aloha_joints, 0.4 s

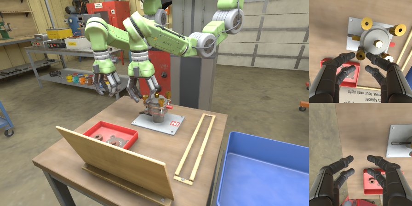R joints 3 -27 74 63 123 144 30, 452 -219 946, 0 0 -100, -1 100 0, 32, tips 18 -24 146, 18 24 147, -18 24 146, -18 -24 147. L joints -31 -1 52 63 117 151 67, 463 -30 956, 0 0 -100, -15 99 0, 25, tips 18 20 146, 18 -21 146, -18 -20 146, -18 20 147. Torso joints 776. Base. Camera 973 296 1251, -77 -42 -47, -45 89 -5
[-0.539, -0.019, 0.911, 1.101, 2.042, 2.638, 1.163, 0.20, 0.018, 0.020, 0.146, 0.018, -0.021, 0.146, -0.018, -0.020, 0.146, -0.018, 0.020, 0.147, 0.054, -0.470, 1.295, 1.108, 2.150, 2.505, 0.522, 0.25, 0.018, -0.024, 0.146, 0.018, 0.024, 0.147, -0.018, 0.024, 0.146, -0.018, -0.024, 0.147, 0.776, 0.000, 0.000, 0.000]

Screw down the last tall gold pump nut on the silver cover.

[-0.522, -0.076, 0.928, 1.151, 2.012, 2.675, 2.046, 0.20, 0.018, 0.021, 0.146, 0.018, -0.021, 0.146, -0.018, -0.020, 0.146, -0.018, 0.019, 0.146, 0.054, -0.467, 1.284, 1.111, 2.157, 2.496, 0.529, 0.25, 0.019, -0.025, 0.147, 0.018, 0.024, 0.147, -0.018, 0.024, 0.146, -0.018, -0.024, 0.147, 0.779, 0.000, 0.000, 0.000]
